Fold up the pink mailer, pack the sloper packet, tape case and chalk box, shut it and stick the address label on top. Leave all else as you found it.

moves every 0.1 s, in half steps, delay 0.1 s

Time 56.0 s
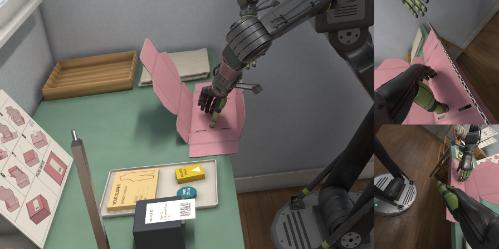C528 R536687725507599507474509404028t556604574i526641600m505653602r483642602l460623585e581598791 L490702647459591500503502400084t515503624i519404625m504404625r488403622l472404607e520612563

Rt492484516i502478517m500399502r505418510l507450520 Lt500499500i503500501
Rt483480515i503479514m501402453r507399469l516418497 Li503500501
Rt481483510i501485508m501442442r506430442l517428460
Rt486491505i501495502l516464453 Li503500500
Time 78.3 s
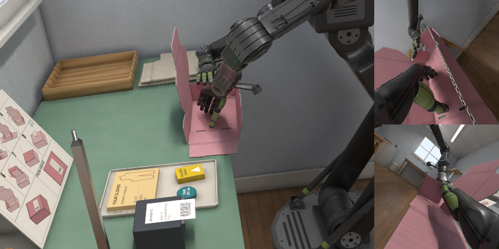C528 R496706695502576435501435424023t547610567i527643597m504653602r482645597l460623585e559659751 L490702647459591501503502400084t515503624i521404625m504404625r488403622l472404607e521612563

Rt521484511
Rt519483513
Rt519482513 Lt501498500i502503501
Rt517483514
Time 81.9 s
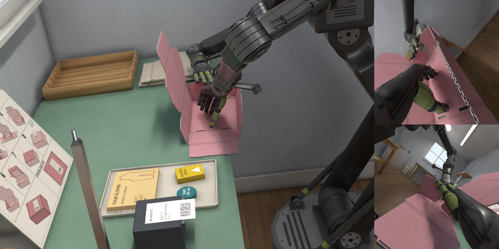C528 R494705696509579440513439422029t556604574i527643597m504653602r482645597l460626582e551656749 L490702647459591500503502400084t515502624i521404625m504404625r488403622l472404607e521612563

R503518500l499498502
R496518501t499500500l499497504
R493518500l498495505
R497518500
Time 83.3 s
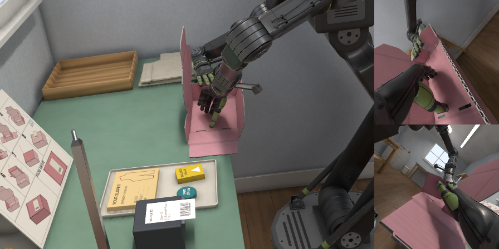C528 R496708696509578438514438423029t556604574i527643597m504653602r482645598l460622584e552657748 L490701646460591500503501400082t515502624i522406626m504404625r488403622l472404607e520611563

R524496502503500458500l499492509 L523400490498504491500i499498500
R524496499503502458500l498493508 L542408489495496484500t500500499i498497499
R524496499503502458500e493494500 L556416488493490478500e505380516
R520500500503500465500l498492508e492494499 L574442489493488475500e508412511
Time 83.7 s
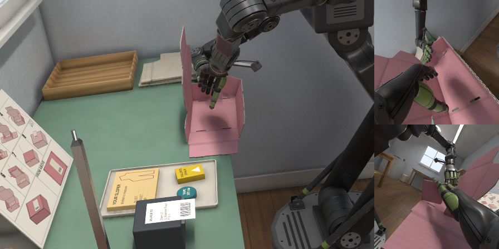C528 R500705696526574437500435424029t556604574i527643597m504653602r482645598l461624584e551657748 L494682644465594499501499400083t515502625i522405626m504404625r488403622l472404607e519589562

Rl498491509 L592478496496486475500e508472497
Rl498491510 L603500500496484475500e505518484
Rl497492509 L603504500496484475500e506544478
R508514501l497491509 L576504500498488481500
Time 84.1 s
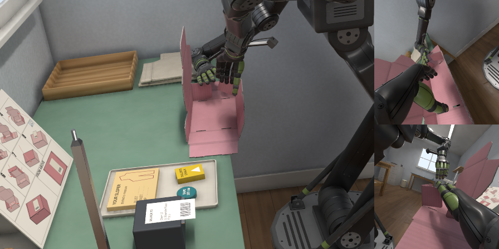C528 R502703696534570437493435424029t556604574i527643597m504653602r482645598l461624584e550656748 L513675642482598493510495401083t515502624i521404625m504404625r488403622l472404607e521581561

Rl497492509 L536500501
Rl497491509 L508500501
Rl497492508
hold
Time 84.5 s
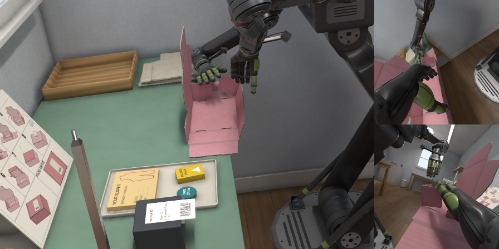C528 R501703696534570437493435424029t556604574i527643597m504653602r482645598l460625583e550655748 L523676642490599492515493401083t515502624i521404625m504404625r488403622l472404607e522586558

hold
hold
L501500502
Rl498491508
hold
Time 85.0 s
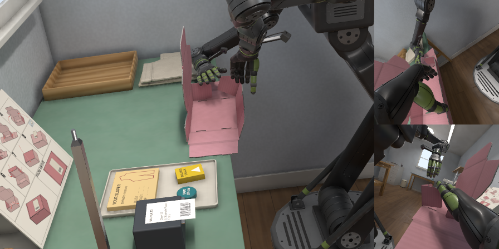C528 R501703696534570437493435424029t556604574i527643597m504653602r482645598l460624584e550655748 L523676642491599492515493401083t515502624i521404625m504404625r488403622l472404607e522586558

Rl498490509
Rl498490509
Lt501500500i500499500
Rl498490509 Lt520488502i501490498m500496500r500499500
Lt548462494i503474490m500483499r499490498l498496498
Lt557435476i504464481m500461491r498479495l495489494
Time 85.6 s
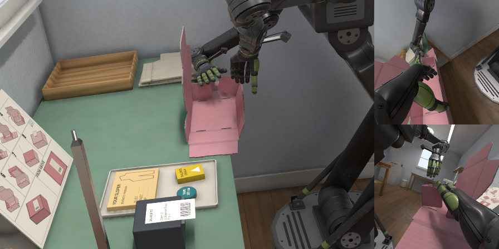C528 R502703696534570437493435424029t556604574i527643597m504653602r482645598l460621586e550655748 L523676642490599492515493401082t526497626i521398624m504401625r488403622l472404607e522586558

Lt534420458i504468479m500453481r496460482l491482488
Rl497491509 Lt495426455i503480484m500463479r496463479l490478483
Li502491492m501484488l492481483
Lt486483489i501494494m501494495l495485485
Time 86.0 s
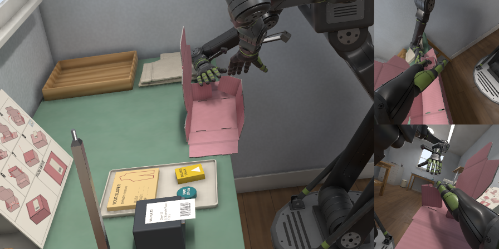C528 R502703696534570437493435424029t556604574i527643597m504653602r482645598l460622586e550655748 L523676642491599492515493401036t570407580i526362602m504351607r484361603l464387596e521586558

Rl497492508 Lt497501504i501501502m500510508r499501500l497492491
Rl497493507 Lt496510512i502513512m500559522r501527518l499506505
Lt487515516i502521517m500602496r505581514l507549519
Lt477518514i502523516m501594453r507601474l516581497
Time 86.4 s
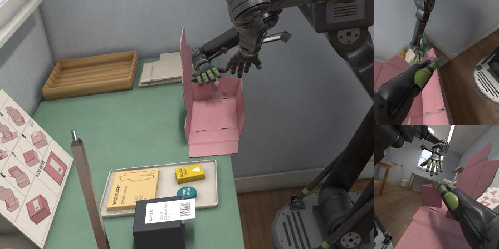C528 R501703696534570437493435424029t556604574i527643597m504653602r482645598l460623585e550655748 L523676642490599492515493401013t558404584i528366607m504385625r483372611l460382591e521586558

Lt478513508m505551439r506573444l516573461
Li500510505m502512464r503528449l516535450
Lt495503500i500507503m499500487l506505470
Lt499503500r500500495l499499491
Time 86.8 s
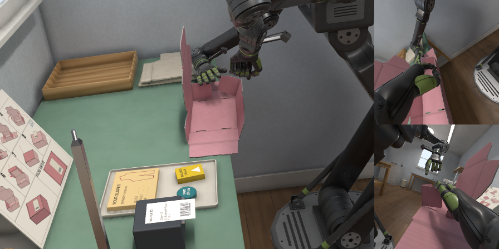C528 R501703696534570437493435424029t556604574i527643597m504653602r482645598l460623585e550655748 L523676642490599492515493401000t533419595i529387620m506460568r490463565l479463560e522586558

L501504504t500503501m500499497r500499495l500499497
L499528518499498496500t500502501
L497552535498496494500t499501500m500500499
L495564544498494494500
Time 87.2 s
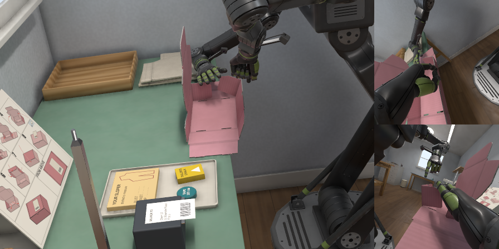C528 R502703696534570437493435424029t556604574i527643597m504653602r482645598l460623585e550655748 L523680645493599491516492402000t533422595i529390621m506460564r490462559l478462554e520588560

Rl498491509 L493558540500494493500
L477526530
L465496517
L463486508
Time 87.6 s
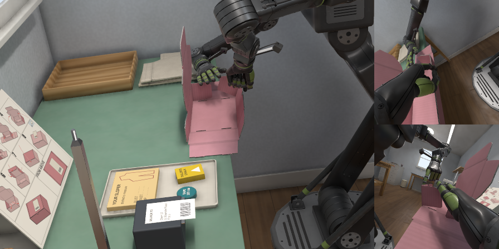C528 R501703696534570437493435424029t556604574i527643597m504653602r482645598l460623585e550656748 L519689653497599490518491402000t532422595i529390621m506460564r490462559l478462554e515598569

L472490503
L486496501i499499500
hold
hold
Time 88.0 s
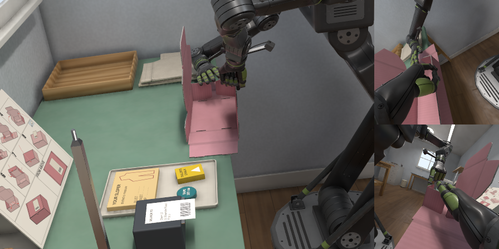C528 R501703696534570437493435424029t556604574i527643597m504653602r482645598l460623585e550655748 L515688653497599491518491402000t532422595i529391622m506460564r490462559l478462554e514594572

R508516501506500491500
R506522501507500502500 L497498500i499499499
R500528500506502515500 L494498499
R498532501507502522500
R497532502507500522500
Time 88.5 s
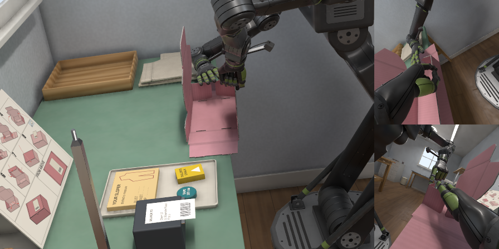C528 R500704696527573437499435424029t556604574i527643597m504653602r482645598l459623585e551656749 L514688653497600491518491402000t532422595i529390621m506460564r490462559l478462554e514594572

R497532502507500522500l500491509 L500498500
R496530501507500520500
R494528502506500515500
R496528501506500511500l502491509 L505498496
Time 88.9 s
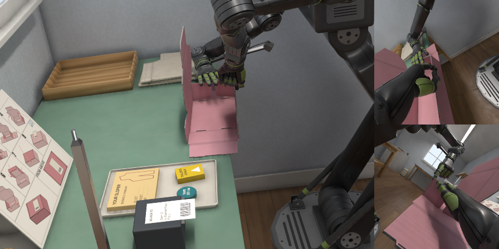C528 R497707696510578438513437423029t556604574i527643597m504653602r482645598l458623585e553656749 L514688653496599491518491402000t532422595i529390621m506460564r490462559l478462554e514593572

R500524500507502502500 L525498471
R504520502506502495500l503491509 L545498446e528510441
L536498458i500501501e521504459
Ri501499502 L515500484
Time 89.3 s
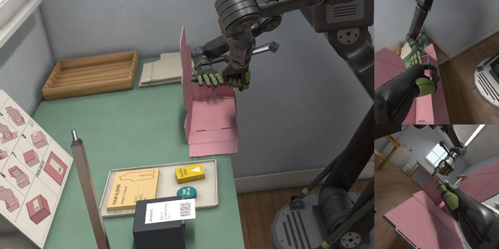C528 R495708696503578438518439423030t556604574i526644595m504653602r482645598l459622585e553657749 L518687648496599491519492402000t532422595i528390621m506460564r490462559l478462554e517595565

R507520502 Li501501500
Ri501498503 L500498503
Ri501498503
Ri502498502l501491508 L501500482e510500483
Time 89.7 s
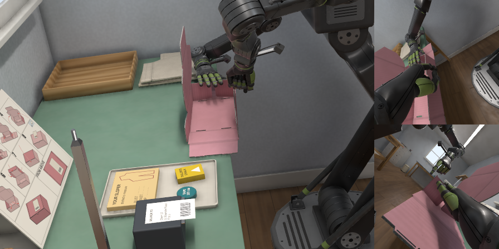C528 R495708696503578438518438423030t556604574i526646595m504653602r482645598l460622586e553657749 L520687645496600491519492402000t532422595i529391621m506460564r490462559l478462554e518595564

L502502443496498498500e535508443
Ri502497504l501491508 L504502412495494496500e559508415
Ri502495505 L505502401496494498500e571504411
Ri502495505 L505500404496496498500e577498416
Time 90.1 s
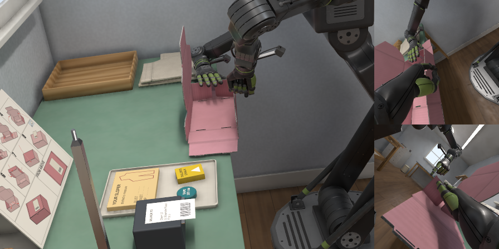C528 R495708696504578438517438423031t556604574i526646594m504653602r482645598l461620587e553657749 L520688635498599488520489403000t532422595i529391621m506460564r490462559l478462554e525595553

Ri502497503l500493507 L503502405495496496500e583504424
Ri502497503 L502502406495494496500e588504431
L502504403492494496500e593512440
L500504404492492496500e593516450
